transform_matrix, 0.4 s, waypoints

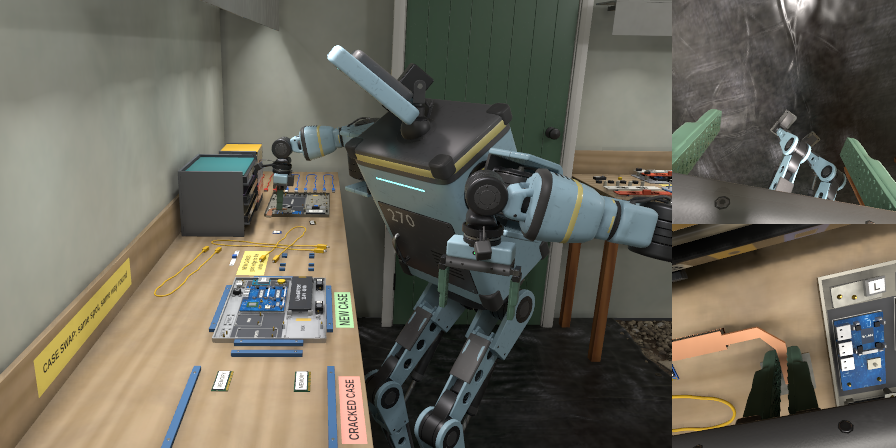R 64 -734 54, 5 -4 -100, -58 -82 1, 8. L 333 389 152, 0 0 -100, 47 -88 0, 110. Base. Camera 1128 1029 591, -57 -77 -28, -80 59 1
right matrix: 0.814 -0.578 0.053 0.064 -0.576 -0.816 -0.044 -0.734 0.069 0.005 -0.998 0.054; gripper: 0.008
left matrix: 0.884 0.468 -0.001 0.333 0.468 -0.884 0.004 0.389 0.001 -0.004 -1.000 0.152; gripper: 0.110
base: 0.000 0.000 0.000

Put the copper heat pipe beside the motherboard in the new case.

right matrix: 0.816 -0.576 0.047 0.163 -0.575 -0.817 -0.036 -0.606 0.059 0.002 -0.998 0.079; gripper: 0.007
left matrix: 0.884 0.468 0.000 0.334 0.468 -0.884 0.004 0.389 0.001 -0.003 -1.000 0.153
